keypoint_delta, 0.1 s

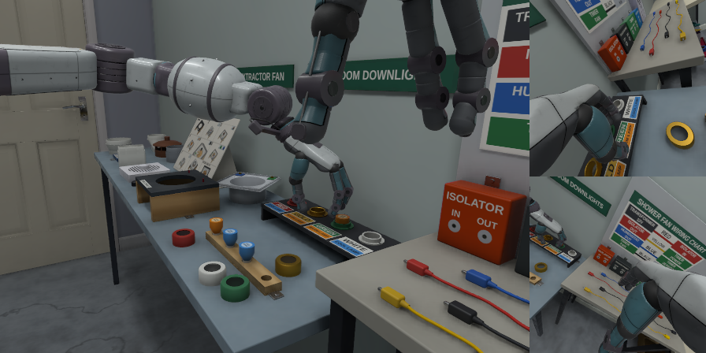R 93 23 276, 0 100 0, 86 0 50, 119, tips 21 -14 152, 30 130 154, 6 130 155. L 121 270 769, 3 100 1, -94 2 34, 48, tips 22 -24 153, 30 -92 155, 6 -92 154. Base. Camera 379, 0 25 97, 100 -1 0

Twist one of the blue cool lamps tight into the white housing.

R500500500t500500500 L451504472494501489509499510t500500500m500500500 B500500500
